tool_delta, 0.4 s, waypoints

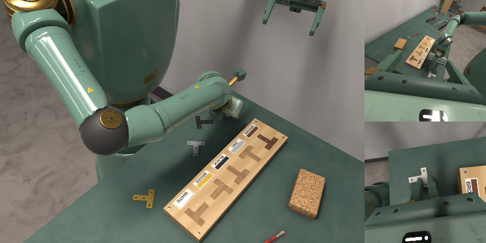R 144 660 652, 34 82 47, 81 -1 -58, 13. L 276 405 715, -40 40 -83, -91 -3 42, 110. Camera 676, 0 74 68, 100 0 0

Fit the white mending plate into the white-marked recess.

R499504478494499506495 L500500500
